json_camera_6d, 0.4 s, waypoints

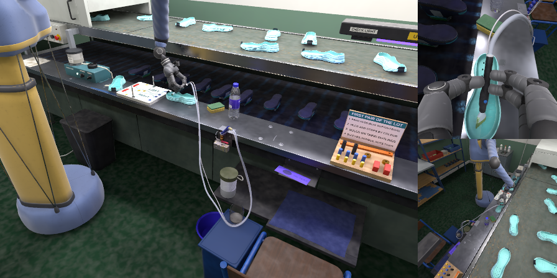R -170 -326 1804, 53 83 16, -50 46 -73, 6, tips 0 -16 159, 15 13 160, -15 12 160. Base. Camera 1562, 1 -83 -55
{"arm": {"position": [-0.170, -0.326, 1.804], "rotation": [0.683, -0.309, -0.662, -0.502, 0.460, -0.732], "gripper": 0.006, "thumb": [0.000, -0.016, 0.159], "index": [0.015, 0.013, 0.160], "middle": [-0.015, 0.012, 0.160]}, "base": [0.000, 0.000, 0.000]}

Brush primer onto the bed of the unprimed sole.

{"arm": {"position": [-0.154, -0.323, 1.798], "rotation": [0.684, -0.315, -0.658, -0.501, 0.453, -0.738], "gripper": 0.000, "thumb": [0.000, 0.002, 0.147], "index": [0.015, -0.003, 0.150], "middle": [-0.015, -0.001, 0.153]}, "base": [0.000, 0.001, 0.001]}
